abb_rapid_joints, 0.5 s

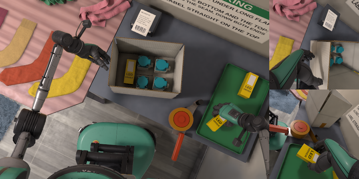R joints 27 92 -67 84 137 -46 -82, 298 -503 84, -19 -3 -98, 66 74 -15, 41, tips 16 17 124, 21 74 126, 4 74 125, -12 72 122, -28 70 109. L joints 41 8 -23 64 56 -96 59, 492 11 175, -57 -73 -38, -53 -3 85, 80, tips 15 1 125, 21 -94 125, 4 -94 125, -13 -95 122, -27 -96 107. Torso joints 386. Base. Camera 269 -131 1199, 12 2 -99, 8 -100 -1
T_ROB_R: MoveAbsJ [26.6,91.7,-66.6,84.3,136.5,-45.7,-82.1], vmax, fine, tool0;
T_ROB_R: g_MoveTo 41.3;
T_ROB_R: Set_thumb [15.7,17.3,124.4];
T_ROB_R: Set_index [21.0,73.6,125.7];
T_ROB_R: Set_middle [4.3,73.8,125.3];
T_ROB_R: Set_ring [-12.3,72.5,121.9];
T_ROB_R: Set_little [-27.9,70.3,109.4];
T_ROB_L: MoveAbsJ [41.0,7.6,-23.2,64.1,56.3,-95.8,59.0], vmax, fine, tool0;
T_ROB_L: g_MoveTo 79.8;
T_ROB_L: Set_thumb [15.0,0.6,124.6];
T_ROB_L: Set_index [21.1,-94.1,125.2];
T_ROB_L: Set_middle [3.9,-94.2,125.3];
T_ROB_L: Set_ring [-12.8,-94.6,121.9];
T_ROB_L: Set_little [-27.4,-95.6,106.8];
Set_torso [386.2];
Set_base [0.0,0.0,0.0];

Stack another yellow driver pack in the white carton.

T_ROB_R: MoveAbsJ [26.9,93.2,-66.1,85.7,136.5,-46.4,-81.3], vmax, fine, tool0;
T_ROB_R: g_MoveTo 26.4;
T_ROB_R: Set_thumb [15.3,26.0,122.6];
T_ROB_R: Set_index [20.9,68.6,125.1];
T_ROB_R: Set_middle [4.3,72.0,124.9];
T_ROB_R: Set_ring [-11.9,71.0,121.7];
T_ROB_R: Set_little [-27.8,70.1,109.4];
T_ROB_L: MoveAbsJ [40.9,7.7,-23.2,64.2,56.3,-95.8,59.1], vmax, fine, tool0;
T_ROB_L: g_MoveTo 80.1;
T_ROB_L: Set_thumb [14.9,1.1,124.4];
T_ROB_L: Set_index [21.1,-94.2,125.1];
T_ROB_L: Set_middle [3.9,-94.8,125.6];
T_ROB_L: Set_ring [-12.8,-94.8,121.9];
T_ROB_L: Set_little [-27.4,-95.8,106.9];
Set_base [0.1,0.0,0.0];
